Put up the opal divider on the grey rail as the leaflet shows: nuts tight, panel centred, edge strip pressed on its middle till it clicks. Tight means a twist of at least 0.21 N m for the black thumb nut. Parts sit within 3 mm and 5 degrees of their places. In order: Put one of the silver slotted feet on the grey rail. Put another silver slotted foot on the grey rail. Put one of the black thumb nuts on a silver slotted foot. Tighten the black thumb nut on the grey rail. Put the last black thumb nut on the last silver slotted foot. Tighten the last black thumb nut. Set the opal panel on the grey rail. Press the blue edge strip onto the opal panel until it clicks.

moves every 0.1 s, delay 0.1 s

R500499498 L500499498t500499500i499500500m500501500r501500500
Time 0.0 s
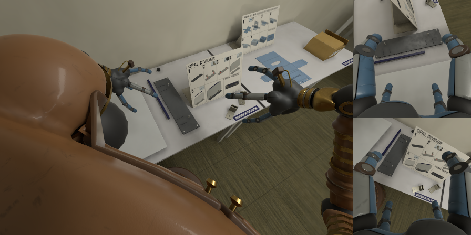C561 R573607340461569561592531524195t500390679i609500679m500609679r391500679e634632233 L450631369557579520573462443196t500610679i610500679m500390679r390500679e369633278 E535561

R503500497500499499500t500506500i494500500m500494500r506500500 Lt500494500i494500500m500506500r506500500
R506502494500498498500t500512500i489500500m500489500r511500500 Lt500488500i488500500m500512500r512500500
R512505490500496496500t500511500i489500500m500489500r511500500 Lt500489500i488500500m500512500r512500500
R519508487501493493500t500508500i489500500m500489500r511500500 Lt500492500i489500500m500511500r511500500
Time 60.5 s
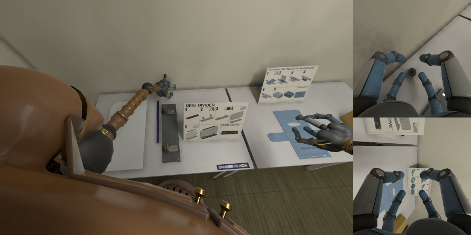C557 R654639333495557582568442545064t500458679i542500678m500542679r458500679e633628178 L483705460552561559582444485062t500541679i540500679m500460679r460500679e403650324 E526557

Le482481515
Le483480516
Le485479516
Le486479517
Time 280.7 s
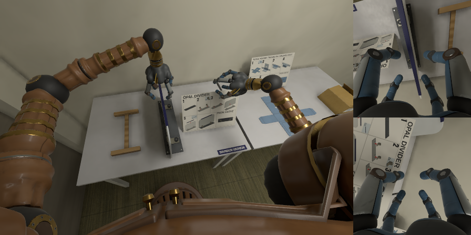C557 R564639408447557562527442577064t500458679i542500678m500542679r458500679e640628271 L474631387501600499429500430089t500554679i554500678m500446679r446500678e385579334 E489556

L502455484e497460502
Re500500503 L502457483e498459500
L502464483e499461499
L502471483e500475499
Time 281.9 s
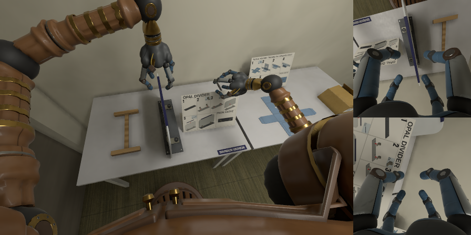C557 R564639408447557562527442577064t500458679i542500678m500542679r458500679e640628271 L476603376501600499429500430090t500555679i555500679m500445679r446500678e381551334 E489556

hold
hold
hold
hold
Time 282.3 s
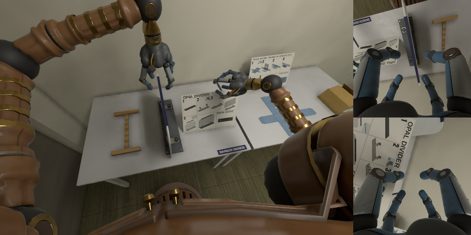C557 R564639408447557562527442577064t500458679i542500678m500542679r458500679e640628271 L476603376501600499429500430090t500555679i555500679m500445679r446500678e381551334 E489556

hold
hold
hold
hold
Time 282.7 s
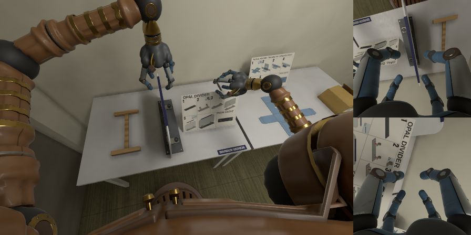C557 R564639408447557562527442577064t500458679i542500678m500542679r458500679e640628271 L476603376501600499429500430090t500555679i555500679m500445679r446500678e381551334 E489556

done
